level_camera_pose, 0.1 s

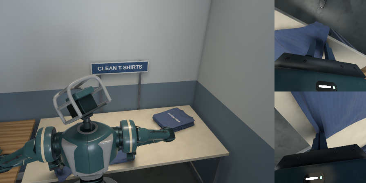R 2 1211 1209, 17 94 30, -8 -29 96, 3. L -511 1231 1068, 1 100 1, -89 1 -45, 28. Base. Camera 2045, 2 46 89, 100 -3 0
R500803552517594530492471596003 L372808517501600501411501455028 B500500500

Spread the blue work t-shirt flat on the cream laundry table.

R500803552517594530492471595003 L372808517500600500411500455028
